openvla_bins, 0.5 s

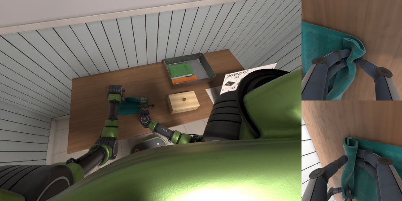R -67 10 911, -11 -28 95, 12 95 29, 16, tips 0 -17 146, 12 16 147, -12 16 147. L -237 -12 927, 2 51 86, -23 -84 50, 6, tips 0 11 143, 12 -12 145, -12 -12 145. Base. Camera 860, 0 -43 -90

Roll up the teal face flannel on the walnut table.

128 128 128 128 128 128 32 128 128 128 128 128 128 128 128 128 129 133 120 169 122 134 12 128 130 130 128 126 129 128 126 129 128 128 128
